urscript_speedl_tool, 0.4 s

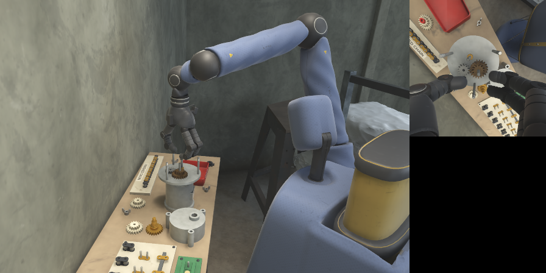R -69 480 1002, 0 100 0, 74 0 -67, 37, tips 0 -31 159, 15 29 160, -15 28 160. Base. Camera 695, 1 38 93, 100 -4 0

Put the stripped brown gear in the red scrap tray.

speedl(in_tool([0.001, 0.001, 0.090, 0.00, -0.01, -0.24]), a=5)
rq_move(193)
set_thumb([0.000, 0.000, 0.000])
set_index([0.000, 0.000, 0.000])
set_middle([0.000, 0.000, 0.000])
set_base([0.000, 0.000, 0.000])
